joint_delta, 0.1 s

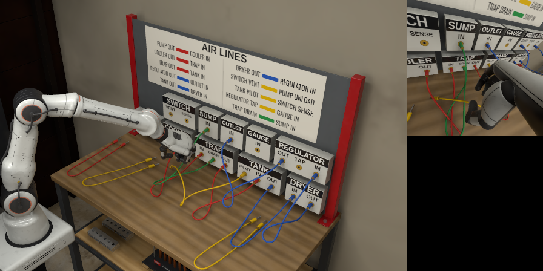R joints 29 11 105 8 33 -3, 645 -238 175, 15 27 -95, 77 -64 -6, 17, tips 24 39 155, 24 94 157, 9 61 105, -14 58 93, -30 56 85. Torso joints 439. Base. Camera -499 -1284 1251, 67 53 -53, 62 -78 0

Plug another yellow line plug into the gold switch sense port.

R520496531576467382499t500500500i500500500m500500500r500500500l500500500
